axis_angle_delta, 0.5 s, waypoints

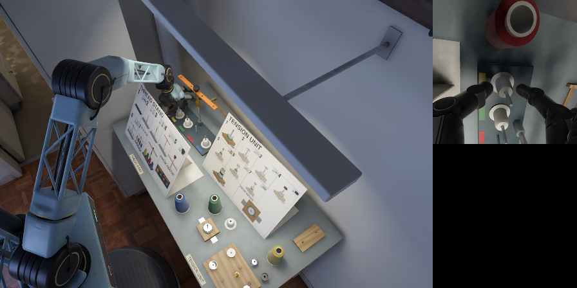R 643 564 876, 18 6 -98, 95 23 19, 38, tips 0 -32 176, 30 124 157, 0 29 178, -30 122 159. Base. Camera 419 -375 1982, 23 51 -83, 90 -44 -2

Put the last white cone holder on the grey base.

position: -3.6 4.5 5.3; rotation: 0.08 0.35 -0.93 31.6; gripper: 3.8; thumb: 0.0 0.0 0.0; index: 0.0 0.0 0.1; middle: 0.0 0.0 0.0; ring: 0.0 0.3 -0.3
base: 0.0 0.0 0.0
